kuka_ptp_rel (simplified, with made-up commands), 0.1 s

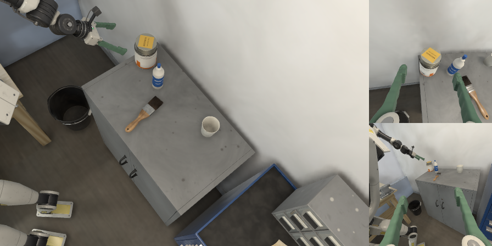R joints 33 69 -3 139 -41 26 -107, 390 -170 270, 12 96 -24, 99 -14 -4, 124. L joints 50 134 -63 130 -6 -20 -50, 399 722 231, 66 38 -65, 50 -87 0, 122. Torso joints 474. Camera 630 -62 1309, 7 38 -92, 99 10 12

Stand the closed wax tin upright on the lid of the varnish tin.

END
